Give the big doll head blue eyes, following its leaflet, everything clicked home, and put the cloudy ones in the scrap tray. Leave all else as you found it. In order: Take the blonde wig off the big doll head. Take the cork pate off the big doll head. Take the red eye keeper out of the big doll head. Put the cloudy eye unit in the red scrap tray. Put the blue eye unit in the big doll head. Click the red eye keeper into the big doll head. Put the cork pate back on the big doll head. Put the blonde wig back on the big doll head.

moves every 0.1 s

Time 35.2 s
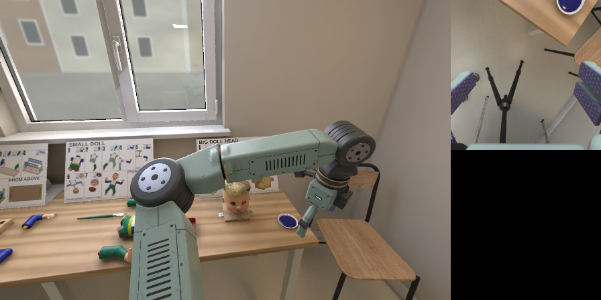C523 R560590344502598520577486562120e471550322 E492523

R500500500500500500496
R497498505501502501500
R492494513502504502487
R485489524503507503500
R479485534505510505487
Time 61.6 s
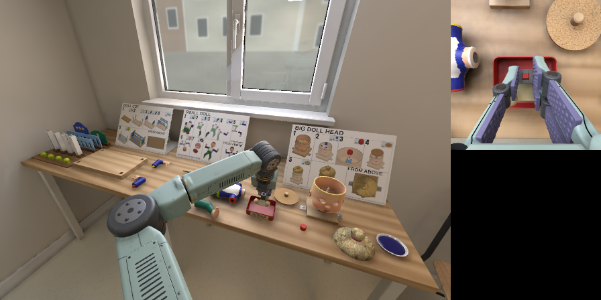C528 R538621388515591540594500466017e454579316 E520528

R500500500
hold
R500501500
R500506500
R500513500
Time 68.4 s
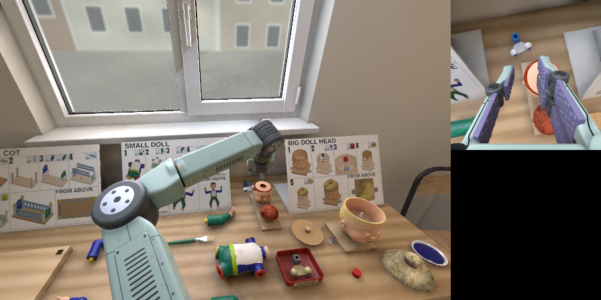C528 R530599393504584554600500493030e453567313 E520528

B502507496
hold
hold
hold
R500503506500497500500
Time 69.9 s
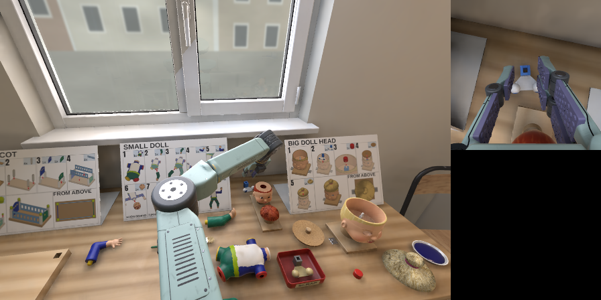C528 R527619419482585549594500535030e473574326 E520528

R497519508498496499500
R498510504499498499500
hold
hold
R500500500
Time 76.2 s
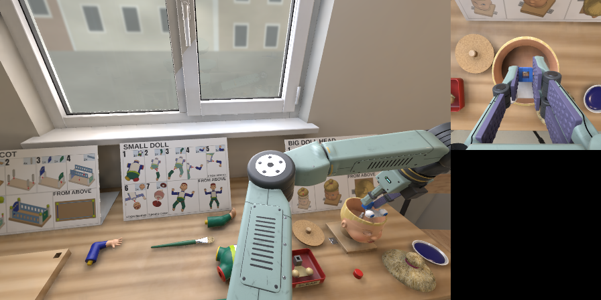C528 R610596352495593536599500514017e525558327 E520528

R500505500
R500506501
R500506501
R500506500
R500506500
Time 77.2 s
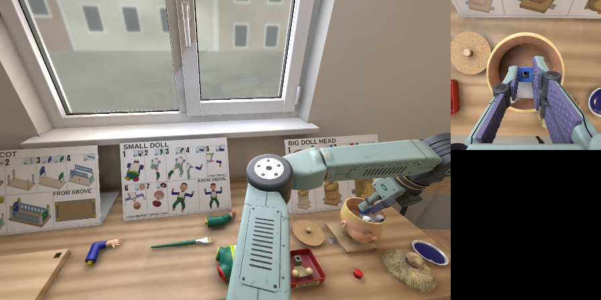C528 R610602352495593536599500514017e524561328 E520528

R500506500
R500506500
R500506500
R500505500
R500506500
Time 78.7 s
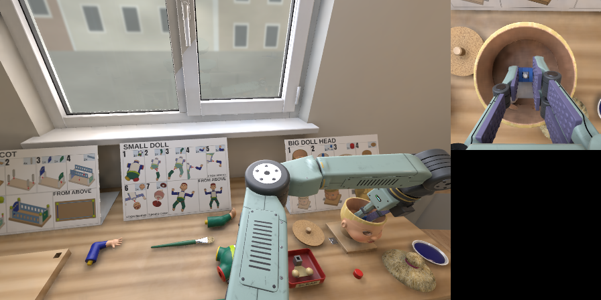C528 R610611352495593536599500514017e523565329 E520528

R500501500
hold
hold
R500501500500500500513
hold
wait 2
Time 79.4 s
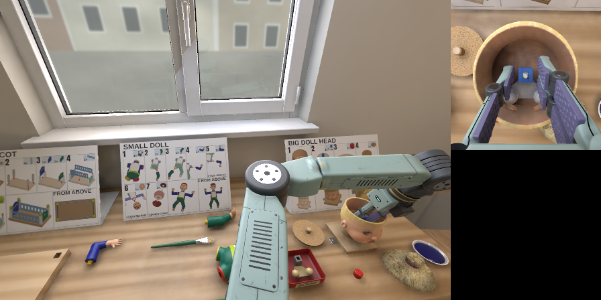C528 R610611352495593536599500514030e523565329 E520528

hold
hold
R500496500
R500487500
R500476499500501500500
R499465497500502500500
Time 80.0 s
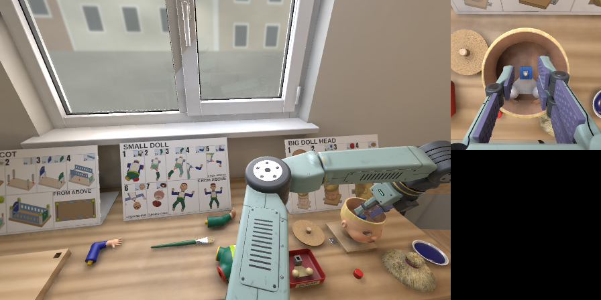C528 R610604352495593536599500513030e524562329 E520528

R496464493501506500500
R493474486502512500500
R490488481503516499500
R489497478503518499500
R490500478502518499503
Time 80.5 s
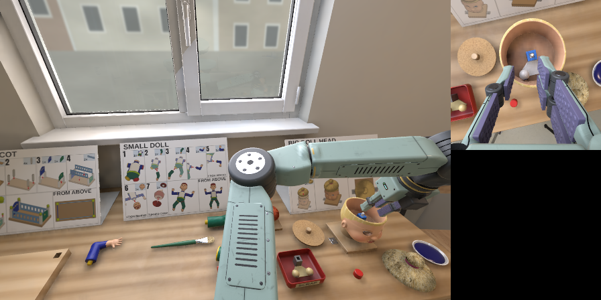C528 R606595343506591540599498488030e515557328 E520528

R490502478502518500500e478507504
R490502478502518500500
R490502479502517499500
R490504478503518499500
R490505478503518499500
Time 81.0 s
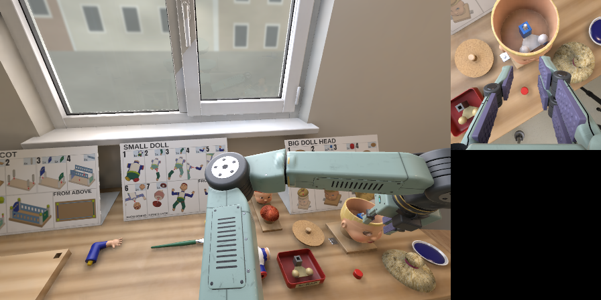C528 R600596331521589541590499456033e503560330 E520528

R490508478502517500500
R490514478502517500500
R491524481502515500500
R495538490501509500500
R498549497
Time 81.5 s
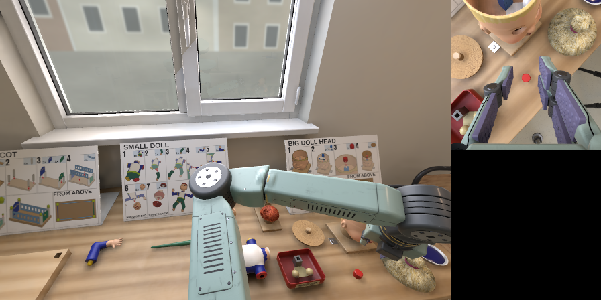C528 R596610323531587538577500436033e494568331 E520528

R500551500
R500544500
R500533499
R500521499
hold
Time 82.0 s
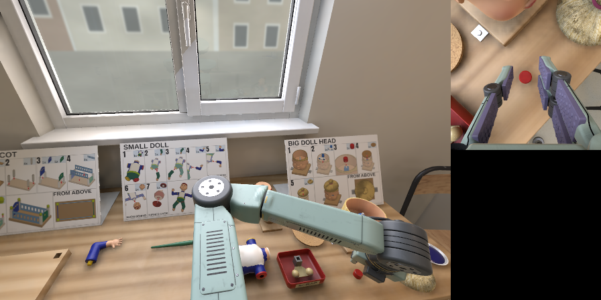C528 R596628322531587538577500436033e493577332 E520528

R499502500
hold
R500500500
R501503500
R500510500
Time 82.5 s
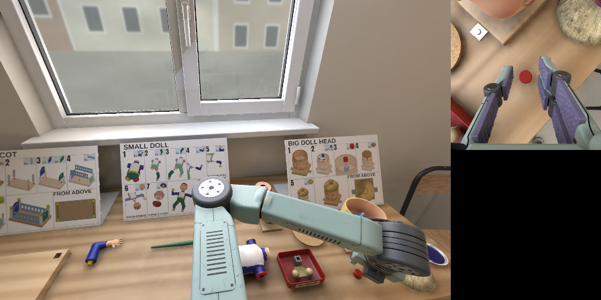C528 R596628322531587538577500436033e493578332 E520528

R500516501
R500517501
R500515500
R500508500
hold
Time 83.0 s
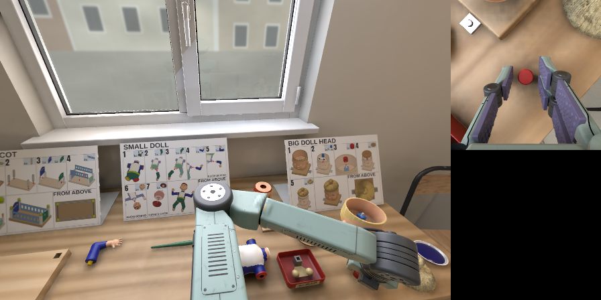C528 R596635323531587537577500436033e493582332 E520528

hold
R500500500500500500467
hold
hold
hold
hold
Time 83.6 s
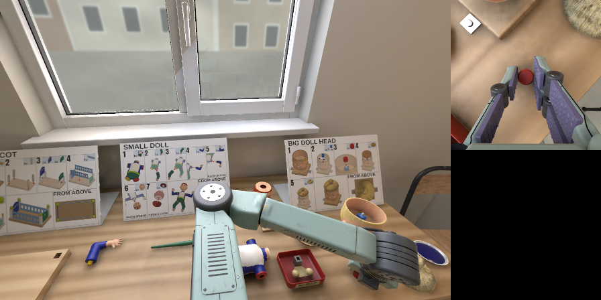C528 R596635323531587537577500436021e493582332 E520528

hold
hold
hold
hold
hold
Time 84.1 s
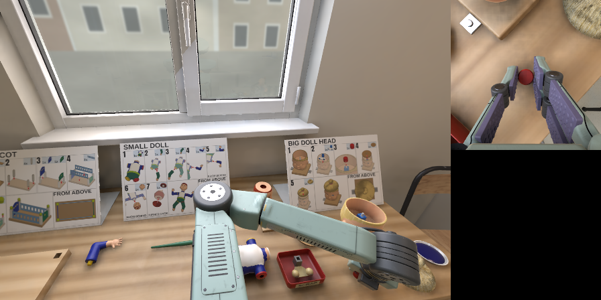C528 R596635323531587537577500436020e493582332 E520528

R500491500
R500481500
R500468500
R500460502
R501454503
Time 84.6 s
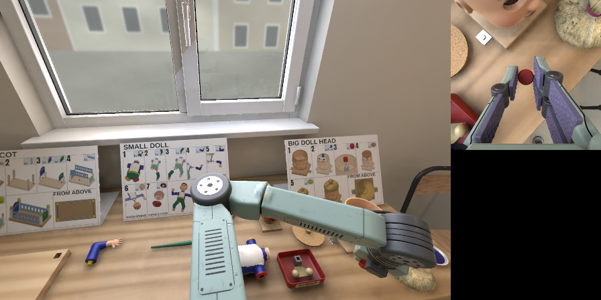C528 R596621323531587537577500436020e493575332 E520528

R502451505e503480498
R505450509500499500500
R507454515
R511461524500498500500
R515470533500498500500
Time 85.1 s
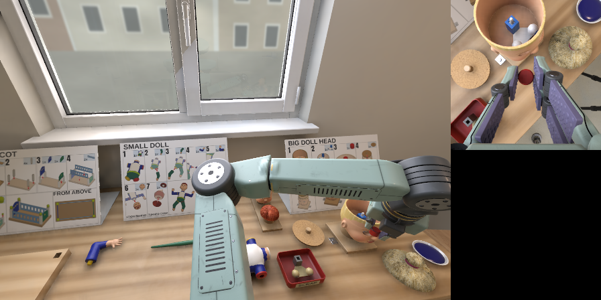C528 R600597331530588537578500438020e496564330 E520528

R519484540501497500500
R520496543501497499500
R518506541501498499500
R515511534501498499500
R510516522
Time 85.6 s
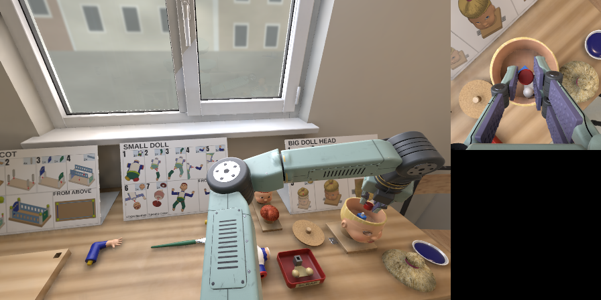C528 R609597351528588539581500441020e504564331 E520528

R504517508
R500511502
hold
R500501500
hold
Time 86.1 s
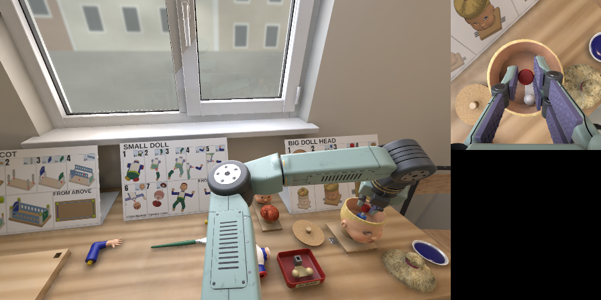C528 R610601352529587539581500441020e504566331 E520528

hold
hold
R500506500
R500513500
R500516500
R500515499
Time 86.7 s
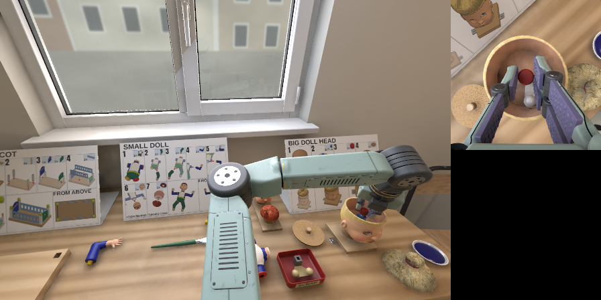C528 R610605352529587539581500441020e503568332 E520528

R500513500
R500512500
R500513500
hold
R501508500
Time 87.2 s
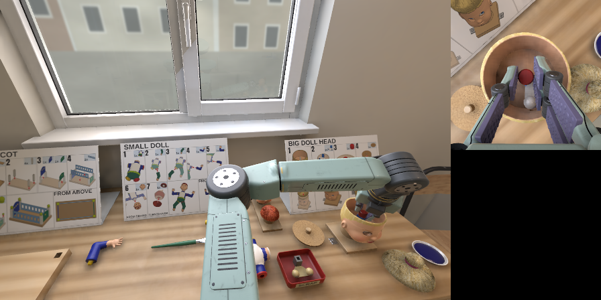C528 R610606353530586541581500441020e503570332 E520528

R501504500
R501502500
R500501500
hold
hold
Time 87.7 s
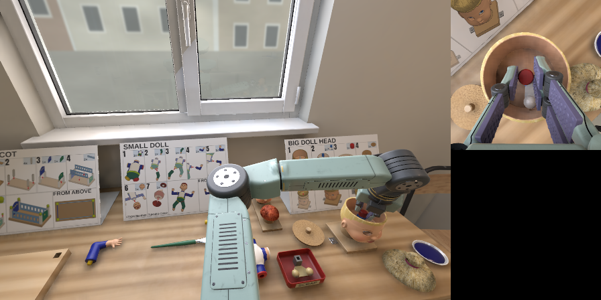C528 R610606352529587540581500441020e503569332 E520528

R501500500499500501514
hold
R500500500500500500500
hold
hold
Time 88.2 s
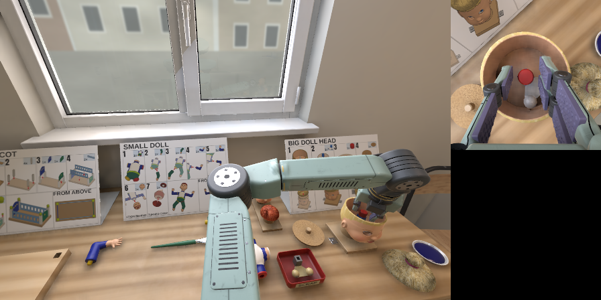C528 R610606352529587539581500441034e503569332 E520528

hold
R501494500
R500484500
R492476501499500501500e497493499
R479473503498499502500e487492498
R464478506497499502500
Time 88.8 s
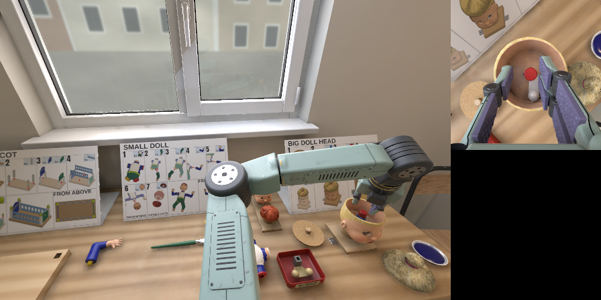C528 R606598353527588538581500442034e501566331 E520528

R451490507496499503500
R446503508495499504500
R444513509494498504500
R453524507495498503500
R464538505496499503500
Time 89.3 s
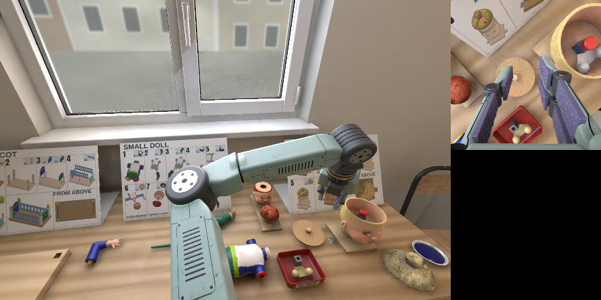C528 R579600357522592532583500444034e480569328 E520528

R480547503
R491551502
R498544500
R500533499
R500520499
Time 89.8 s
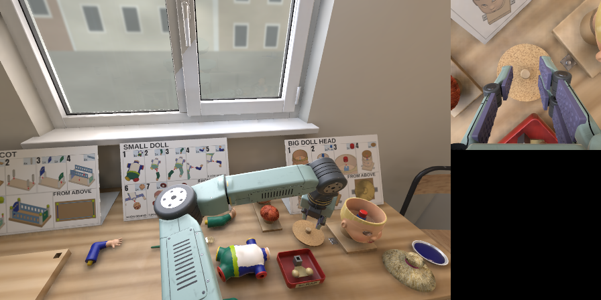C528 R574623358520593530583500444034e473581327 E520528

R500508500
hold
hold
hold
R500507500e500507501
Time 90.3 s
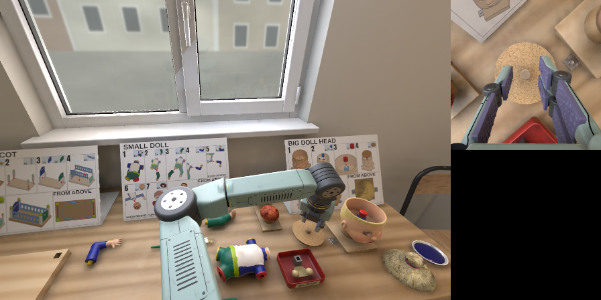C528 R574625358520593530583500444034e473582327 E520528

R500515500
R500520500
R500517501
R500510500
hold
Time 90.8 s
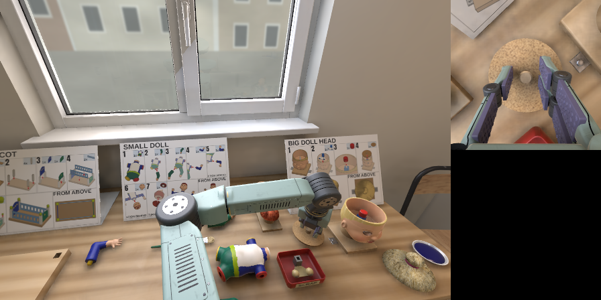C528 R574633358520593530583500444034e473586326 E520528

hold
R500500500500500500466
hold
hold
hold
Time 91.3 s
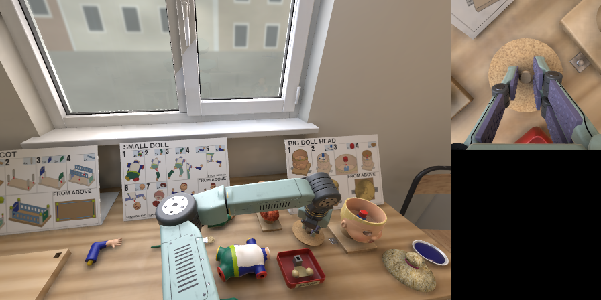C528 R574633358520593530583500444018e473586326 E520528

hold
hold
hold
hold
hold
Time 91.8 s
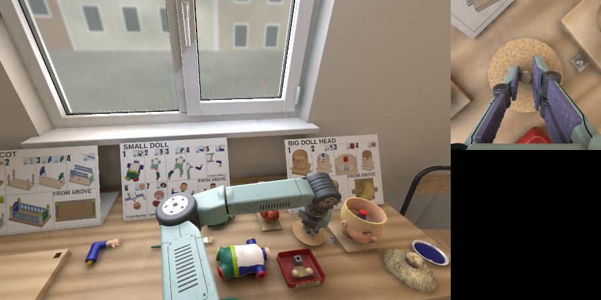C528 R574633358520593530583500444016e473586326 E520528

hold
R500490500
R500479500
R501466500
R501456500
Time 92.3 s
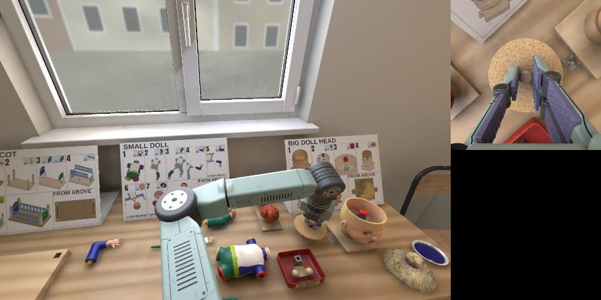C528 R574622358520593530583500444016e473582327 E520528

R502448500
R503448499
R507447499
R512451499
R525463497e530479505
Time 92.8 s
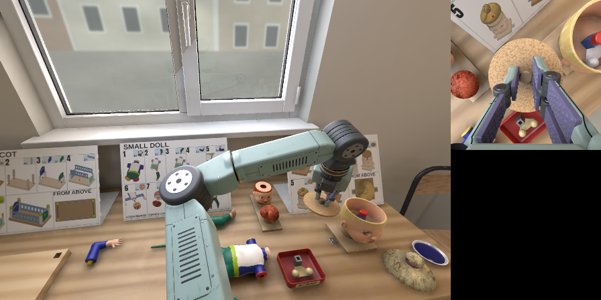C528 R577597357520593530583500444016e479567327 E520528

R539478495
R549492494
R553498493500501500500
R551501493
R546503494
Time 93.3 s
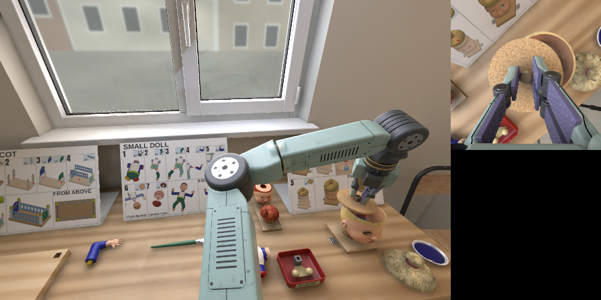C528 R604592354520594529582500443016e503561330 E520528

R531509496
R516513498
R505510500
R501504500
hold
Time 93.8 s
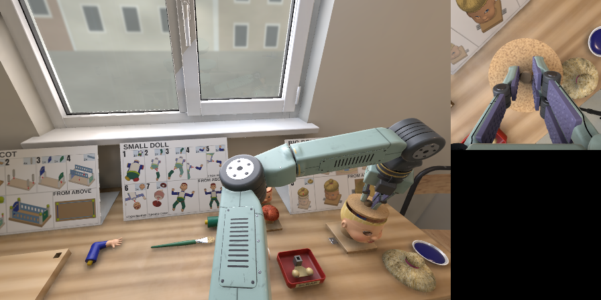C528 R610595353520593529582500443016e511562330 E520528

hold
R500506500
R500511500
R500513500
R499511500
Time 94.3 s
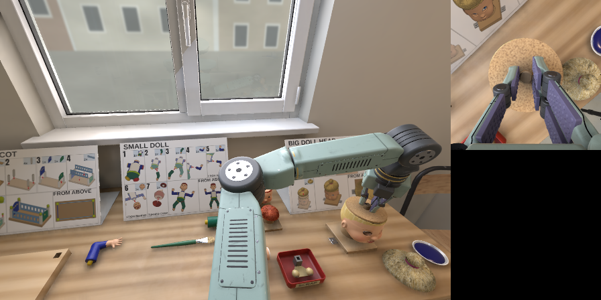C528 R610599353521593530582500443016e510564331 E520528

R500512500
R500515500
R500516500
R500514500
R500510500
R500505500
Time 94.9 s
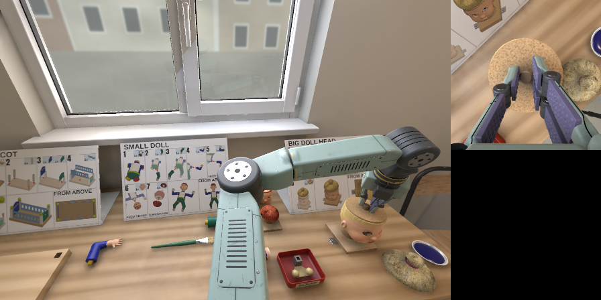C528 R610599353521593531582500443016e510564331 E520528

R500503500
R500501500
R500500500
hold
hold
R500500500500501500515
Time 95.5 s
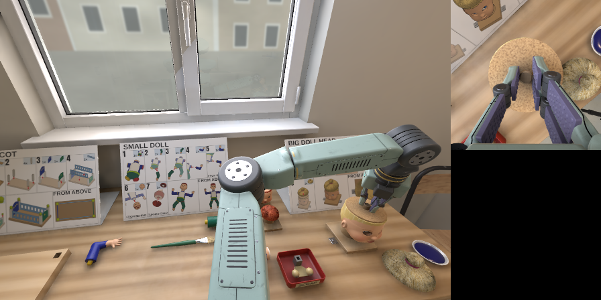C528 R610599353521593529582500443016e510563331 E520528

hold
R500500500500500500500
hold
hold
hold
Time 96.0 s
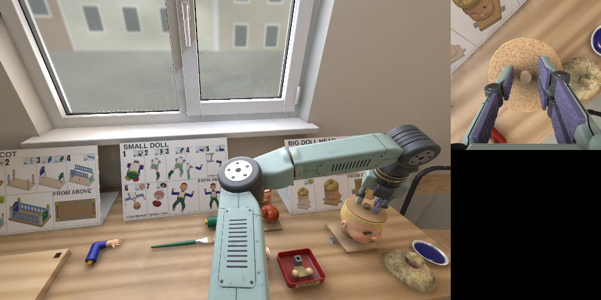C528 R610599353521593529582500443032e510563331 E520528

R500495500
R500486500
R506479494501502499505e506493498
R516477484503505497500e510493498
R527482473506508495511
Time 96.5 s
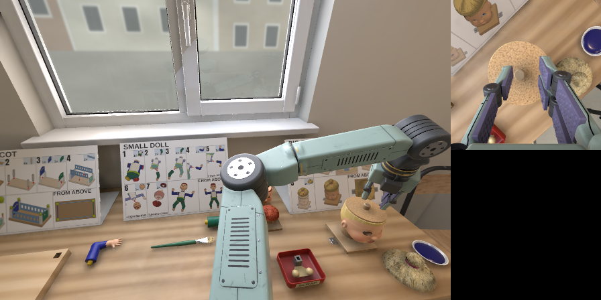C528 R613592350523592530580499440037e512561330 E520528

R534492465507511494500
R536502462507512493507
R538509462507512493500
R533519466507510493506
R525532473505508495500
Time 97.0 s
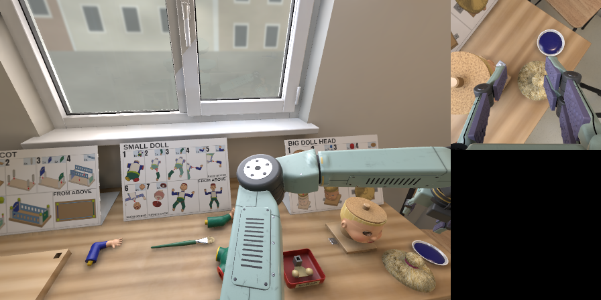C528 R630592333539585535568500427049e521562329 E520528

R516542483503506496500
R507546493
R501542498
R499530500500500500500
R499519500
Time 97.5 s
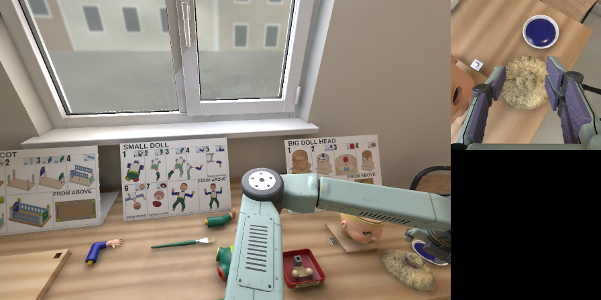C528 R635614327545582536563500422052e522572331 E520528

hold
R500501501
hold
hold
R500507500
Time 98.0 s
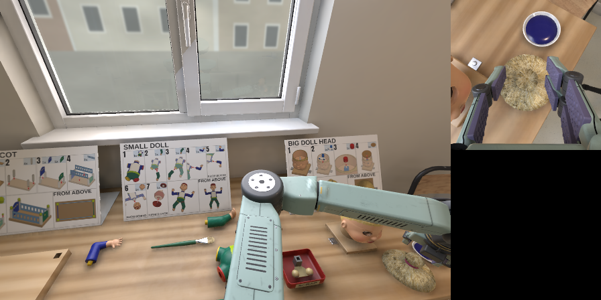C528 R635616327545582536563500422052e522573331 E520528

R500515500
R501519499
R501520499
R501518499
R500516499
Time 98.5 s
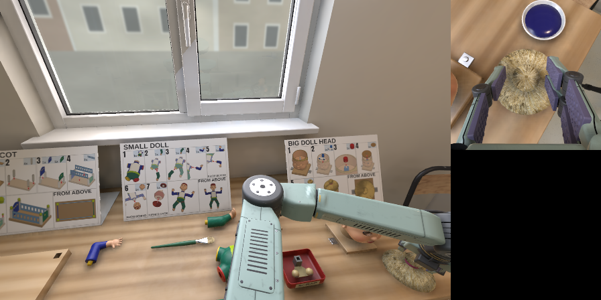C528 R636625327544582536563500422052e522577331 E520528

R500509499
hold
R500500500
R500500500500500500460
R500500501500500500460
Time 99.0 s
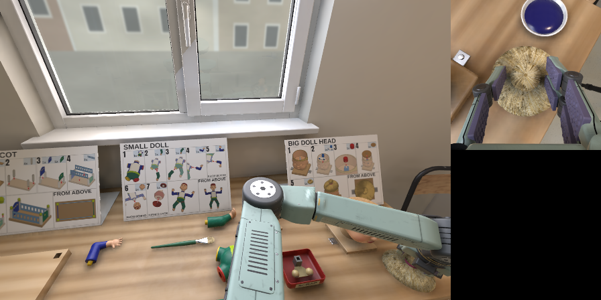C528 R636627326545582536563500422049e522578331 E520528

R500500500500500500460
R500500500500500500460
R500500500500500500462
hold
hold
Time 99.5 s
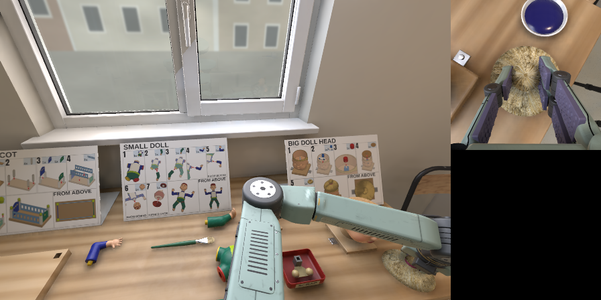C528 R636627326545582536563500422032e522578331 E520528

hold
hold
hold
R500489500
R500477500
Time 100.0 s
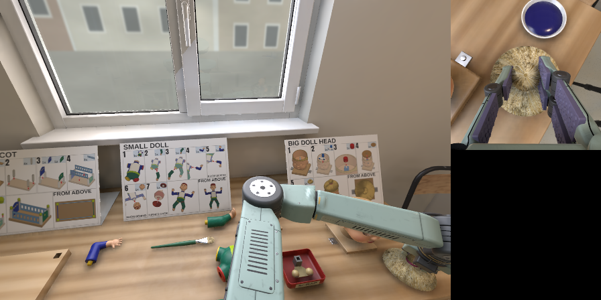C528 R636624326545582536563500422032e522578331 E520528

R500462500
R500451500
R499445501
R498442502
R497444503500499500500
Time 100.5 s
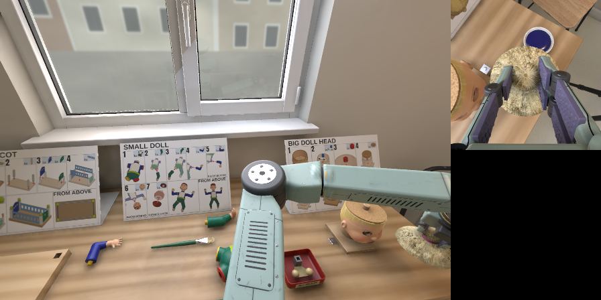C528 R635600327545582536563500422032e522565330 E520528

R495446506
R485456515500498500500e490484497
R474471525500496500500
R465487534500495500500
R461495539500494500500
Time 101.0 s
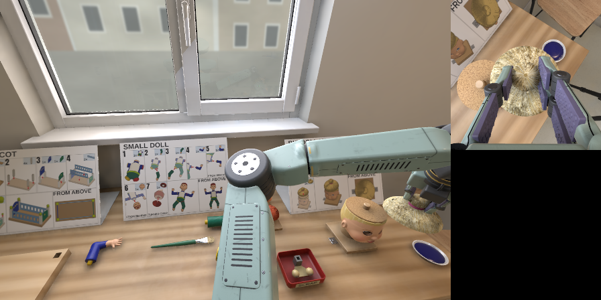C528 R625581336543582538567500426032e514557329 E520528

R460501539500494500500
R463503536500495500500
R475508524500496500500
R487513513
R496511504
